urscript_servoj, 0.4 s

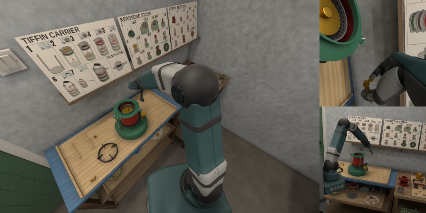R joints -21 20 106 3 -51, 643 210 257, 52 -30 -80, 50 87 0, 16, tips 15 26 124, 16 69 125, 6 45 63. Torso joints 624. Base. Camera 17 161 773, 65 -10 -75, -15 -99 0
servoj([-0.3729, 0.3533, 1.8544, 0.0521, -0.8960])
rq_move(213)
set_thumb([0.015, 0.026, 0.124])
set_index([0.016, 0.069, 0.125])
set_middle([0.006, 0.045, 0.063])
set_torso([0.624])
set_base([0.000, 0.000, 0.0000])

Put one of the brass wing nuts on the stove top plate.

servoj([-0.5201, 0.3391, 1.8426, 0.0785, -0.9023])
rq_move(253)
set_thumb([0.016, 0.034, 0.122])
set_index([0.017, 0.060, 0.123])
set_middle([0.006, 0.044, 0.063])
set_base([0.000, 0.000, 0.0001])
